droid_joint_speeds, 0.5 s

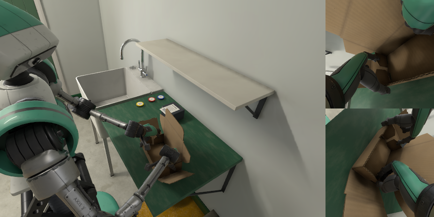R joints 13 39 -23 102 52 -64 -61, 469 -219 42, 32 -24 -92, 25 95 -17, 0, tips 13 39 123, 23 51 124, 4 51 123, -10 43 56, -22 42 51. L joints 35 6 -66 91 -13 -97 60, 446 -24 64, 7 29 -96, -99 -8 -9, 96, tips 16 8 123, 24 -105 125, 5 -107 125, -10 -40 67, -21 -39 60. Torso joints 370. Base. Camera 99 -642 807, 45 67 -59, 84 -53 5

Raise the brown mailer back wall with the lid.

[0.00, 0.00, 0.00, 0.00, 0.00, 0.00, 0.00, 1.00, 0.000, 0.000, 0.000, 0.000, 0.000, 0.000, 0.000, 0.000, 0.000, 0.000, 0.000, 0.000, 0.000, 0.000, 0.000, 0.00, -0.02, 0.02, -0.03, 0.03, 0.00, -0.02, 0.00, 0.000, 0.000, 0.000, 0.000, 0.000, 0.000, 0.004, 0.001, -0.001, 0.000, 0.000, 0.000, 0.000, 0.000, 0.000, 0.000, 0.000, 0.000, 0.000]
